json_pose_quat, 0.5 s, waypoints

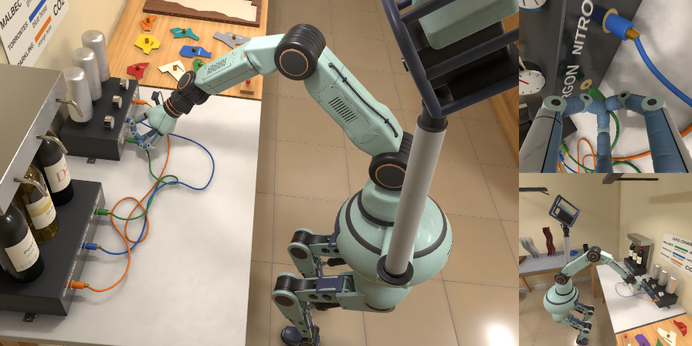R 677 66 821, 55 36 -75, -77 -13 -62, 2, tips 0 -8 129, 9 3 134, -10 2 134. Base. Camera 122 913 1831, 13 -65 -75, -94 -33 12
{"arm": {"position": [0.677, 0.066, 0.821], "rotation": [0.332, -0.742, 0.571, -0.115], "gripper": 0.002, "thumb": [0.000, -0.008, 0.129], "index": [0.009, 0.003, 0.134], "middle": [-0.010, 0.002, 0.134]}, "base": [0.000, 0.000, 0.000]}

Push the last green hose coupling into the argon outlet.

{"arm": {"position": [0.673, 0.065, 0.821], "rotation": [0.333, -0.745, 0.568, -0.113], "gripper": 0.000, "thumb": [0.000, -0.006, 0.129], "index": [-0.003, -0.001, 0.126], "middle": [0.002, -0.001, 0.126]}, "base": [0.000, 0.000, -0.001]}
